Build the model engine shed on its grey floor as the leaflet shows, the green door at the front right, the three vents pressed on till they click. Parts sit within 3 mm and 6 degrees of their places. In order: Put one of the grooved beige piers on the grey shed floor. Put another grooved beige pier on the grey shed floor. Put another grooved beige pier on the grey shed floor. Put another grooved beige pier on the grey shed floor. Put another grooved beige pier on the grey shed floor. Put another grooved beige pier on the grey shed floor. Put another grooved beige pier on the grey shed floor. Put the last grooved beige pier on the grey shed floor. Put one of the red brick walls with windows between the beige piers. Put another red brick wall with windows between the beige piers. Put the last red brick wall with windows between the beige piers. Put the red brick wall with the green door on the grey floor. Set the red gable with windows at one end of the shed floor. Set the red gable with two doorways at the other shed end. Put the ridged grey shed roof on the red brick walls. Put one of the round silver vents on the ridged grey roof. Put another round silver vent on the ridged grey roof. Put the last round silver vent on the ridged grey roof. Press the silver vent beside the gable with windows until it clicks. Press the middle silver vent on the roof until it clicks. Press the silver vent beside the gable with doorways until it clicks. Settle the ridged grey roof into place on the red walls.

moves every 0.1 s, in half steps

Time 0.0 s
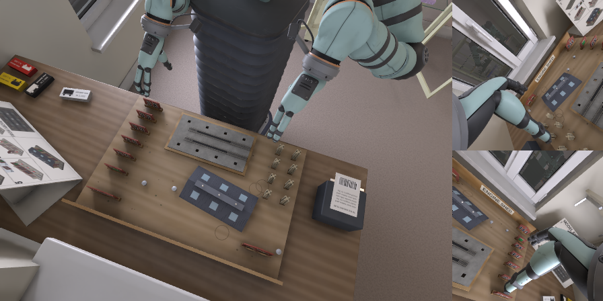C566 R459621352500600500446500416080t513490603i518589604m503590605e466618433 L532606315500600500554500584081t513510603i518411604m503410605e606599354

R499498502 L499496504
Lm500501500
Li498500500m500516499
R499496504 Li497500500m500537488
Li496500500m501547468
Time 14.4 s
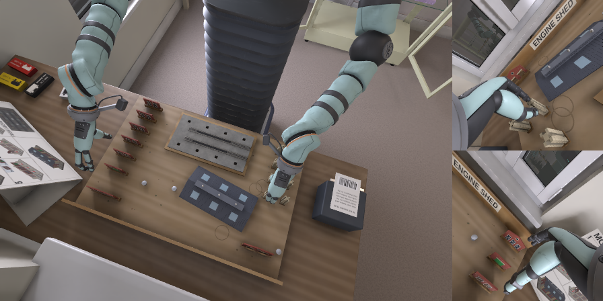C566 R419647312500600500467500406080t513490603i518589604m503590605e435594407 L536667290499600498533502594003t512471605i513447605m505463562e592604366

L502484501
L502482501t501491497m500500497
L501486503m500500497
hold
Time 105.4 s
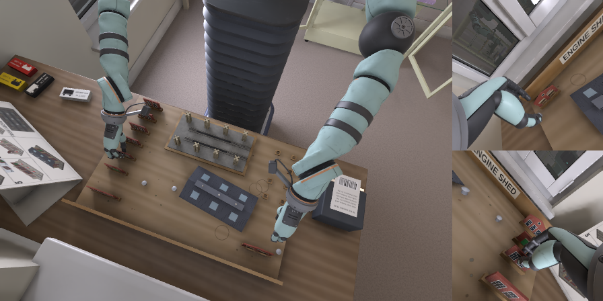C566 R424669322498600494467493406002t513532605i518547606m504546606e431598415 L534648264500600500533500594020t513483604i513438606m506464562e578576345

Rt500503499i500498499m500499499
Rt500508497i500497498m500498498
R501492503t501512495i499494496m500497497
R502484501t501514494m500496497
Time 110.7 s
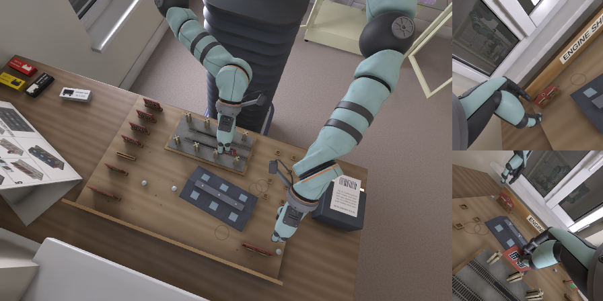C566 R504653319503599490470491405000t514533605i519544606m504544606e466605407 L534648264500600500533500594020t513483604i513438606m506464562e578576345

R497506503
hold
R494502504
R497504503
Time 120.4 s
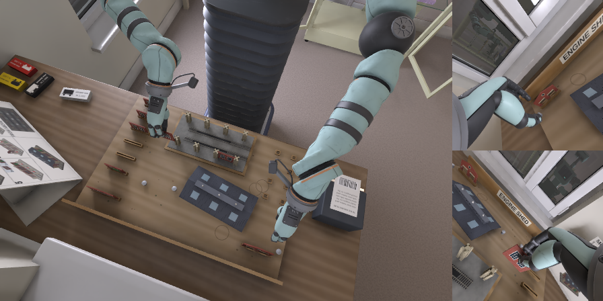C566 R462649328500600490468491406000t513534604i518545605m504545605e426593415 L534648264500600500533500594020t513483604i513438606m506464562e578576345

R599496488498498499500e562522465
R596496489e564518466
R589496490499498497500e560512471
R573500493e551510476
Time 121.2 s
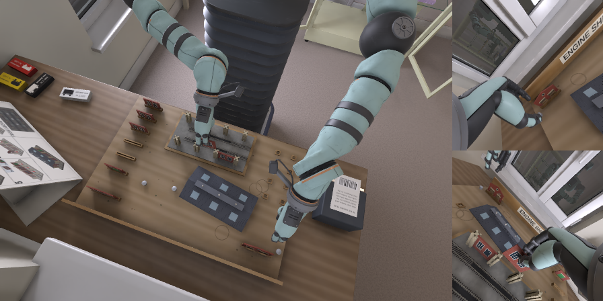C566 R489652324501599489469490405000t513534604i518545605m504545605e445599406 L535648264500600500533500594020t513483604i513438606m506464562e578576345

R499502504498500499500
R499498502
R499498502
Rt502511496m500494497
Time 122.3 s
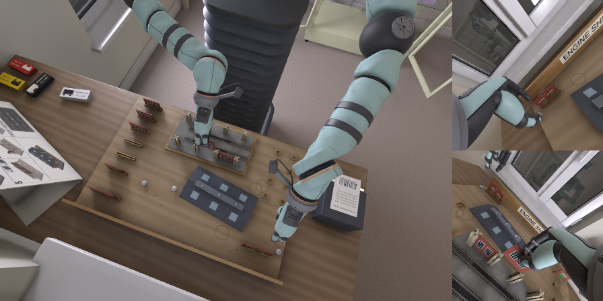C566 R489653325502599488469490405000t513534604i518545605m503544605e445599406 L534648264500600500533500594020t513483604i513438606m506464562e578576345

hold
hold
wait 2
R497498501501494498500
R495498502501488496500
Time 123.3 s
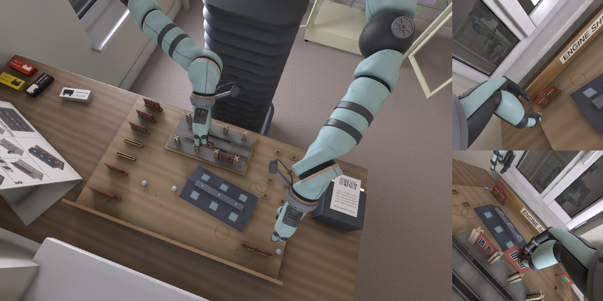C566 R488654325504599489475491404000t513534604i518545605m503544605e443598406 L534648264500600500533500594020t513483604i513438606m506464562e578576345

R499504504
R495502502
R497504503
R499506504
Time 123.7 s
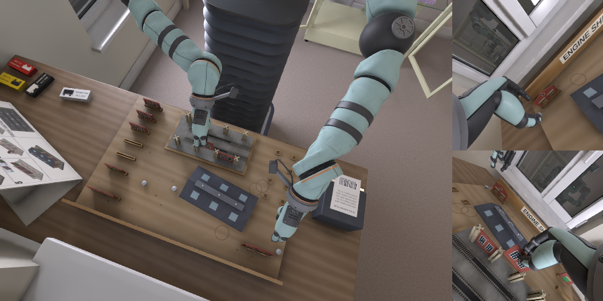C566 R488656325504599489475491404000t513534604i518545605m503544605e443599407 L534648264500600500533500594020t513483604i513438606m506464562e578576345

R499504502t500511496i499494498
hold
hold
hold
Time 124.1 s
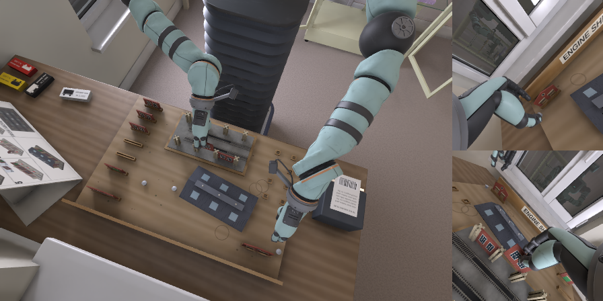C566 R488656325504599489475491404000t513534604i517545605m503544605e443599407 L534648264500600500533500594020t513483604i513438606m506464562e578576345

hold
R506506502502500505500
R508516501505498510500
R508522501502498511500
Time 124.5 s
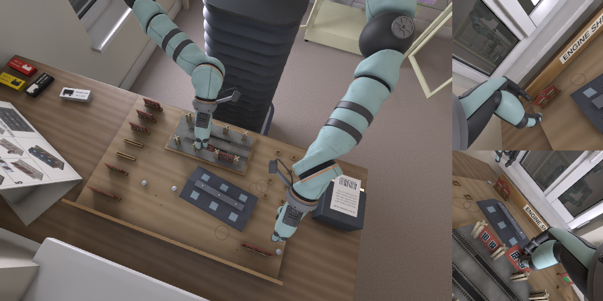C566 R489659324499600492476492403000t513534604i517546605m503544605e445599406 L534648264500600500533500594020t513483604i513438606m506464562e578576345

R506526500501500509500
R502528501
R499526502501500503500
R499518504
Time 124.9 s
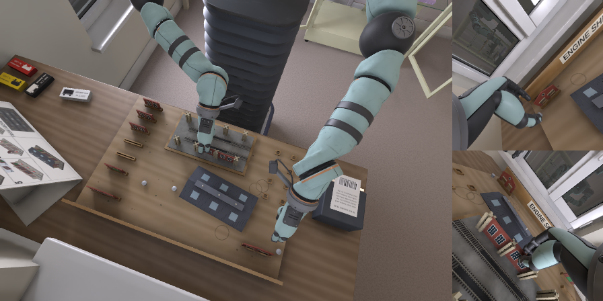C566 R489666324495600493477492403000t513534604i517545605m503544605e450600405 L534648264500600500533500594020t513483604i513438606m506464562e578576345

R499510504
hold
R499498502
hold
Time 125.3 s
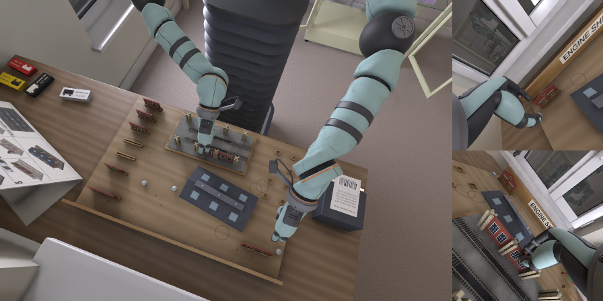C566 R489667324495600492477491403000t513534604i517545605m503544605e451601405 L535648264500600500533500594020t513483604i513438606m506464562e578576345

hold
hold
Rt500505499i500496499m500498499
R499496502t501500500i500499500m500499500
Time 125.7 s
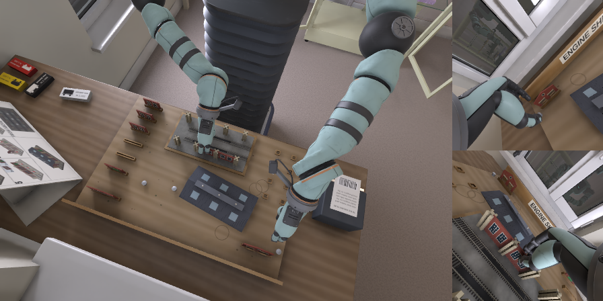C566 R489667324495600492477492403000t513533604i517545605m503544605e451601405 L534648264500600500533500594020t513483604i513438606m506464562e578576345

Rt500499500i500501500m500501500
Rt500499500i500502500m500502500
Rt500498500i500503500m500503500
R501492503t500498500i500503500m500503500
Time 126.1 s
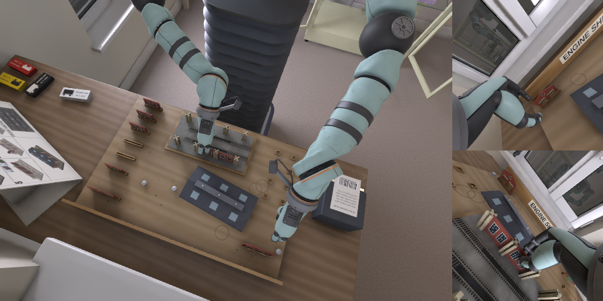C566 R489666324495600492477492403004t513531605i517548605m503546605e451601405 L534648264500600500533500594020t513483604i513438606m506464562e578576345

R501470503t500491500i500508500m500510500e487490495
R496452505i500508500m500510500e476486495
R481460510501502498500
R460478517
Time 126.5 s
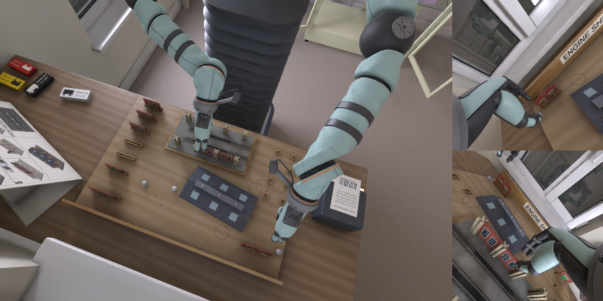C566 R486659325496600493476492403020t513523605i517556605m503556605e446599405 L535648264500600500533500594020t513483604i513438606m506464562e578576345

R433490526501504498500
R411494533e430492538
R402498538500504500500e426486543
R400498540501506498500e429482546
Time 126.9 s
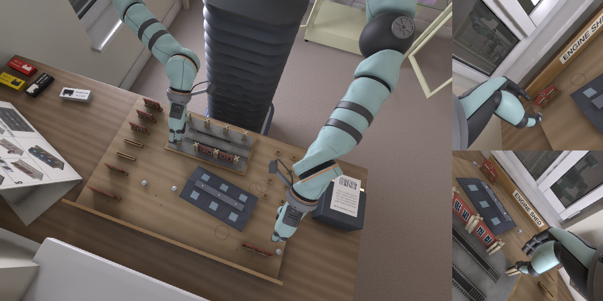C566 R467658332497600493473492404021t513523605i517556605m503557605e432597414 L534648264500600500533500594020t513483604i513438606m506464562e578576345

R398498539501506498500e433478548
R399498537500504500500e438474547
R400498540501504498500e444472547
R402498538501504498500e449470545
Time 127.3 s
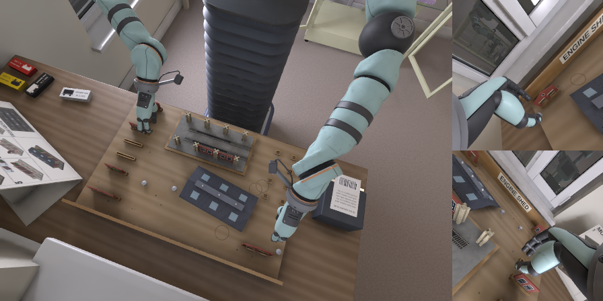C566 R444658341498600493469493405021t513523605i517556605m503557605e417592425 L534648264500600500533500594020t513483604i513438606m506464562e578576345

R417500533500504500500e461474537
R438506524500504500500
R465520513
R489532507500502500500
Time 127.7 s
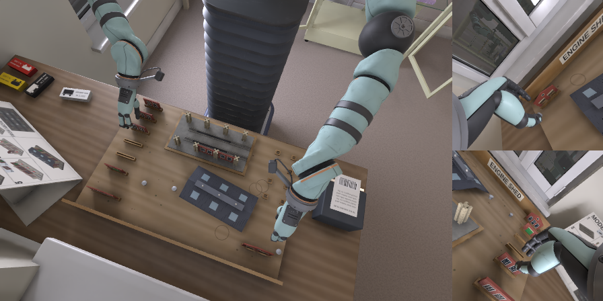C566 R433662345498600493467493406021t513523605i517556605m503557605e412589431 L534647264500600500533500594020t513483604i513438606m506464562e578576345

R499524504
R502506501
hold
hold
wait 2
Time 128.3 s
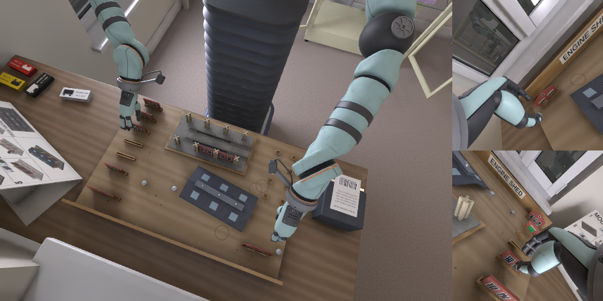C566 R433664345498600493467493406021t513523605i517556605m503557605e413590432 L534648264500600500533500594020t513483604i513438606m506464562e578576345

hold
hold
hold
hold
R502496501
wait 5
R503508503t500506500i500495500m501495500
R503520503
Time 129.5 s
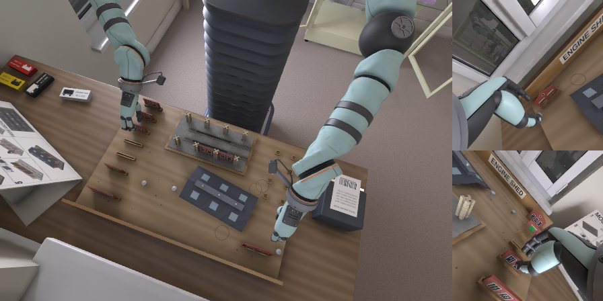C566 R433666345498600493467493406017t513525605i517554606m503555605e413591431 L534648264500600500533500594020t513483604i513438606m506464562e578576345

R501520503502500501500i500494500m500495500
R501514503t500505500i500494500m500495500
R501508503t499504500i500494500m500495500
Rt499504500i500494500m500495500
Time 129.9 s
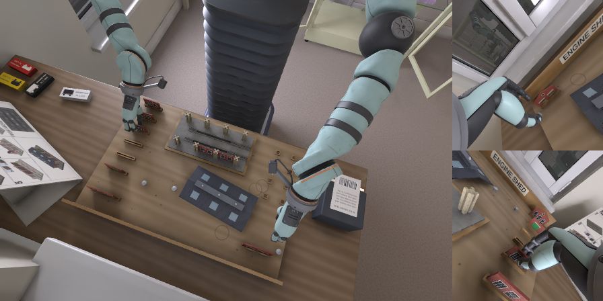C566 R433669345498600494467494406005t513531605i517547606m504549605e415593431 L534648264500600500533500594020t513483604i513438606m506464562e578576345

Rt500505500i500494500m500495500
Rt500505500m500495500
Rt500502499m500499499
R501496503t501506497i500494497m500499498
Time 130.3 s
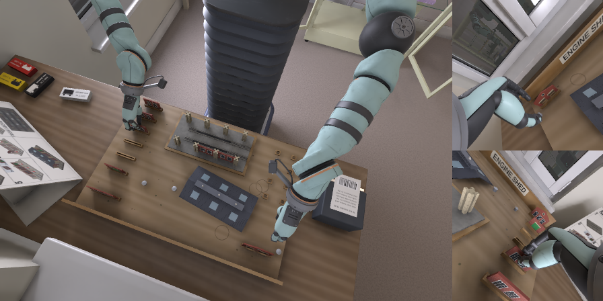C566 R433669345498600494467494406001t512532605i518545606m503545605e415593431 L534648264500600500533500594020t513483604i513438606m506464562e578576345

R501490503t501511495i499492496m500498498
R500484500t501513495i499492496m500497499
R502478501
R501474503m500497499
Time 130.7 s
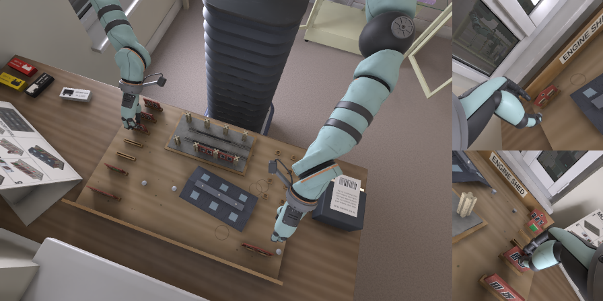C566 R433666345498600494467494406000t512533604i517544605m503545605e414592431 L534648264500600500533500594020t513483604i513438606m506464562e578577345

R501482503
hold
hold
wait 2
R504466501498500499500e488482498
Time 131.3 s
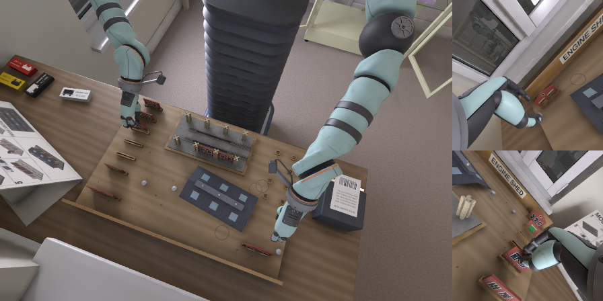C566 R433665345498600494467494406000t512533604i517544605m503545605e413591431 L534648264500600500533500594020t513483604i513438606m506464562e578577345

R511438498499502497500
R534428489499502497500
R559430479497502497500
R580452470497502497500
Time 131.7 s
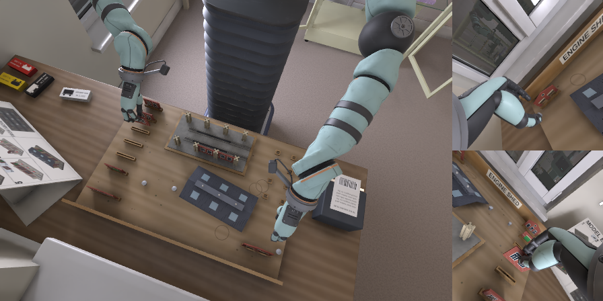C566 R440651342500600492465493407000t512533604i517544605m503545605e412587429 L534648264500600500533500594020t513483604i513438606m506464562e578576345

R594478465e543522448
R599490464499502497500e553526443
R599494464497502497500e560528448
R591498468497500497500e562524453
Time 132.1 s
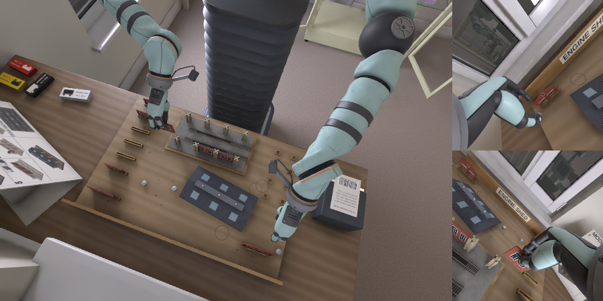C566 R459648335502600491464492407000t512533604i517544605m503545605e423593418 L534648264500600500533500594020t513483604i513438606m506464562e578577345

R578500474497500497500e557518461
R550510487e541514477
R523520496499500497500e523512489
R507518498e510506495
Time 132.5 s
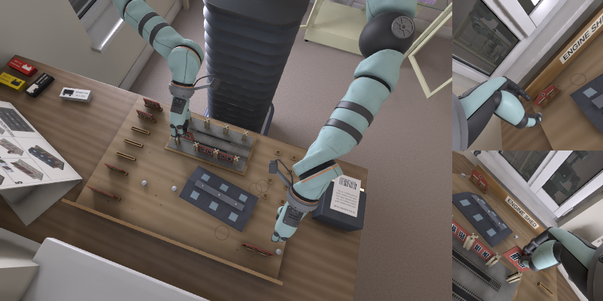C566 R474651330504599490464492407000t512533604i517544605m503545605e432596412 L535648264500600500533500594020t513483604i513438606m506464562e578576345

R500510500
hold
hold
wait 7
R499496504
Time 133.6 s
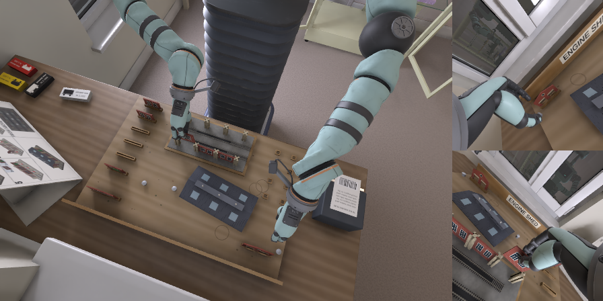C566 R474653330504599490464492407000t512533604i517544605m503545605e432597412 L534648264500600500533500594020t513483604i513438606m506464562e578576345

hold
hold
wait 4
R501500503500502500500
R500502504
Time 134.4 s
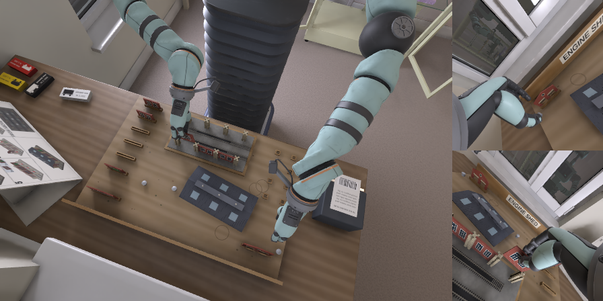C566 R473653330504599490463492407000t512533604i517544605m503545605e433597412 L534648264500600500533500594020t513483604i513438606m506464562e578576345

R499504504
R499506502
R499504502
R497502503
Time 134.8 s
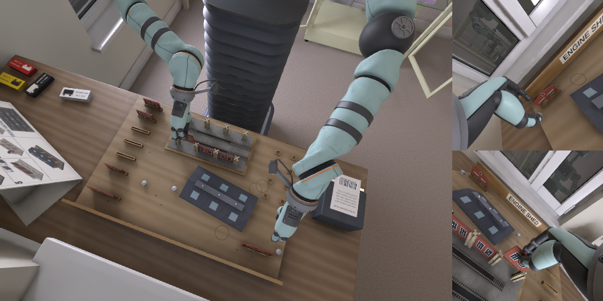C566 R473655330504599490463492408000t512533604i517544605m503545605e433598413 L534648264500600500533500594020t513483604i513438606m506464562e578576345

R497504503
R499508504
hold
hold
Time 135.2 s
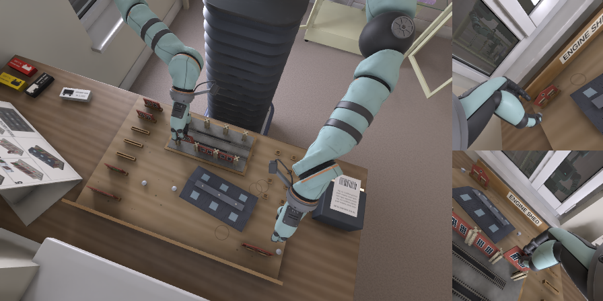C566 R473656330504599490463492407000t512533604i517544605m503545605e433598413 L534648264500600500533500594020t513483604i513438606m506464562e578576345

hold
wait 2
R503506499504500508500
R507516498505500515500
R509522499504500512500
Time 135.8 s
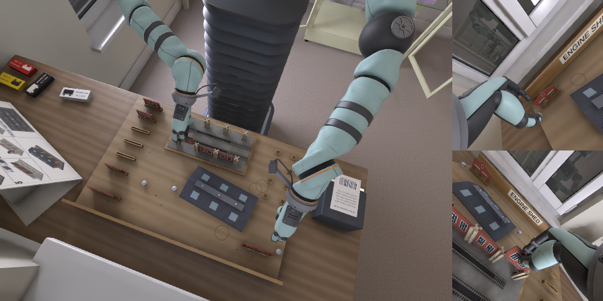C566 R473659330498600492463492407000t512533604i517544605m503545605e436599411 L534648264500600500533500594020t513483604i513438606m506464562e578576345

R504528500503500510500
R504530501
R501526503
R499518504
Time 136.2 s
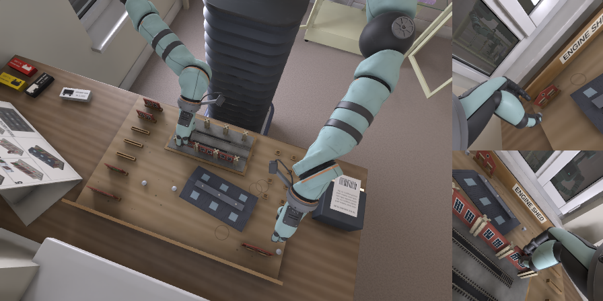C566 R474665329494600494464492407000t512533604i517544605m503545605e440600410 L534648264500600500533500594020t513483604i513438606m506464562e578576345

R499508504
R501502503
hold
R499498502
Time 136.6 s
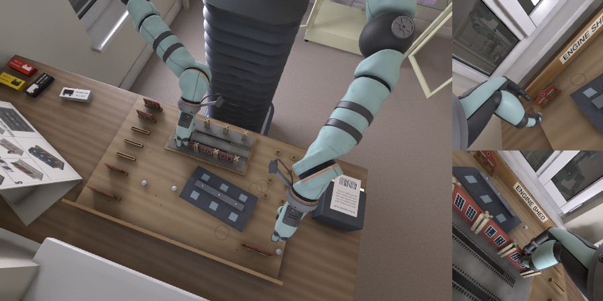C566 R474667330494600493464492407000t512533604i517544605m503545605e441601410 L534648264500600500533500594020t513483604i513438606m506464562e578576345

hold
hold
Rt501508497i500494497
R499496502t500503499i500498499m500499499
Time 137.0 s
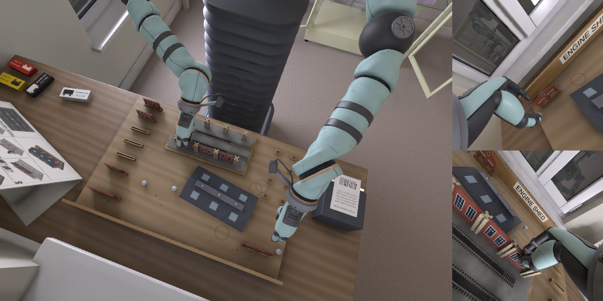C566 R474667330494600494464492407000t512533604i517544605m503545605e441601410 L534648264500600500533500594020t513483604i513438606m506464562e578576345

Rt500499500i500501500m500501500
Rt500499500i500501500m500502500
Rt500498500i500502500m500502500
R501492503t500498500i500502500m500503500e498492493
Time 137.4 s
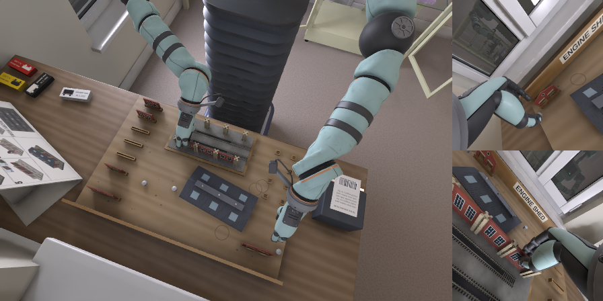C566 R474667330494600494464492407003t512531604i517546605m503547605e441601410 L534648264500600500533500594020t513483604i513438606m506464562e578576345

R501472503t500494500i500507500m500506500e489488494
R497452503t501491500i500510500m500509500
R485458512t501493500
R470476523
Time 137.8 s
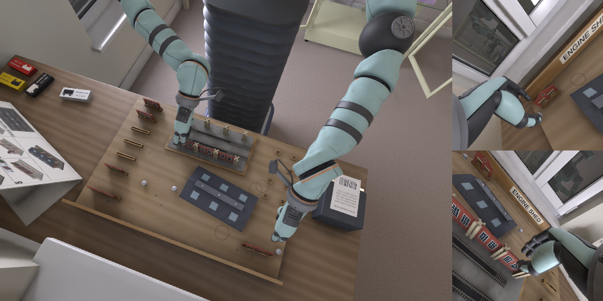C566 R473660330494600494464492407018t512524604i517555605m503555605e437599411 L534648264500600500533500594020t513483604i513438606m506464562e578576345

R446488542501498498500
R428496556e430486551
R419498562501498498500e427478558
R417498563501498498500e431474564
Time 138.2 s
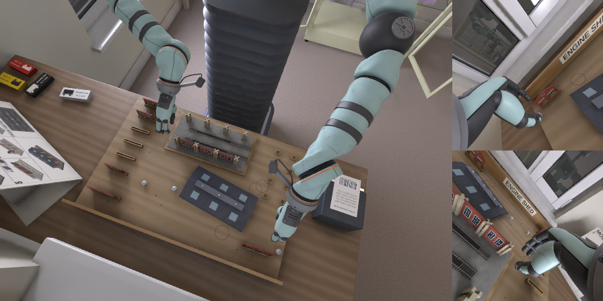C566 R458659341496600494465492407021t513523604i517556605m503557605e423596422 L534648264500600500533500594020t513483604i513438606m506464562e578577345

R414498564501498498500e435468565
R419498562501498498500e443464562
R434500552e458468550
R449508539t500499500
